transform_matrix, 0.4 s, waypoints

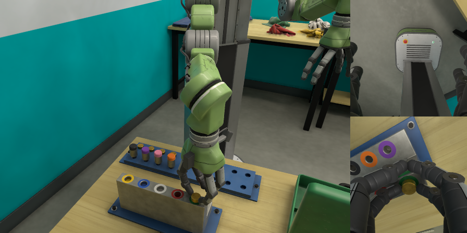R 524 -412 129, -1 2 -100, 94 34 0, 0, tips 18 -8 146, 18 5 146, -18 18 146, -18 -18 146. L 375 102 283, 0 0 -100, 0 -100 0, 126, tips 18 74 147, 18 -74 147, -18 -74 147, -18 74 147. Base. Camera 904 -634 595, -79 33 -51, 39 92 -1
right matrix: -0.344 0.939 -0.005 0.524 0.939 0.344 0.018 -0.412 0.019 0.001 -1.000 0.129; gripper: 0.000; thumb: 0.018 -0.008 0.146; index: 0.018 0.005 0.146; middle: -0.018 0.018 0.146; ring: -0.018 -0.018 0.146
left matrix: 1.000 0.000 -0.002 0.375 0.000 -1.000 0.001 0.102 -0.002 -0.001 -1.000 0.283; gripper: 0.126; thumb: 0.018 0.074 0.147; index: 0.018 -0.074 0.147; middle: -0.018 -0.074 0.147; ring: -0.018 0.074 0.147
base: 0.000 0.000 0.000

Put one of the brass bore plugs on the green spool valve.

right matrix: -0.344 0.939 -0.004 0.524 0.939 0.344 0.017 -0.412 0.017 0.002 -1.000 0.131; gripper: 0.011; thumb: 0.018 -0.017 0.147; index: 0.018 0.015 0.146; middle: -0.018 0.020 0.146; ring: -0.018 -0.020 0.146
left matrix: 1.000 0.000 -0.003 0.374 0.000 -1.000 0.000 0.102 -0.003 0.000 -1.000 0.283
